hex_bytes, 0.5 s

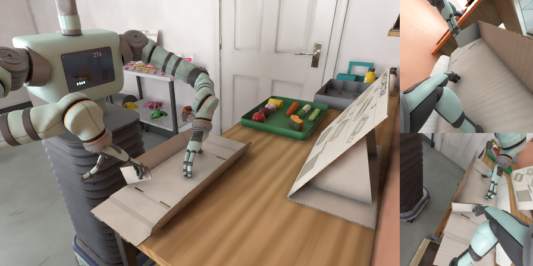R -244 390 518, -29 94 -18, 80 34 49, 81, tips 13 -31 89, 18 110 89, 3 111 91. L -36 458 671, 0 100 -2, 30 2 95, 81, tips 13 32 89, 18 -110 90, 3 -112 90. Base. Camera 1315, -2 45 89, 100 4 0

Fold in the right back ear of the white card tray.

43D6236CE79493AB830008008008008008008008008008008037FB7FF8008008000008097F28038008008007FF80E7F9800800800
